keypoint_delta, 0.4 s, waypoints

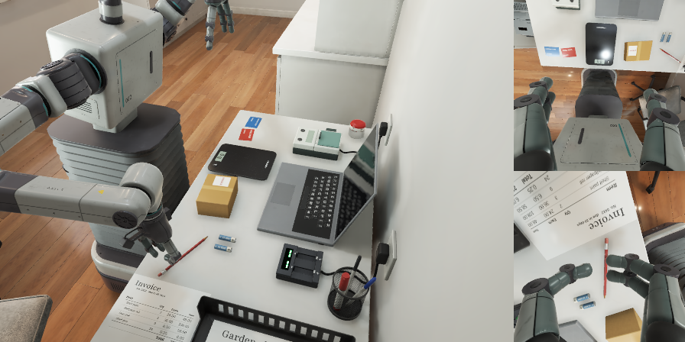R -231 711 528, 3 100 -2, -79 3 62, 17, tips 0 -18 129, 12 16 130, -12 17 130. L -108 329 1011, 0 100 0, -28 0 -96, 126, tips 0 75 145, 12 -74 147, -12 -74 147. Camera 1545, 0 64 77, 100 0 0

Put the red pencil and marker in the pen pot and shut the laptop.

R495501504487501507496498504t500500500i500500500m500500500 L500500500
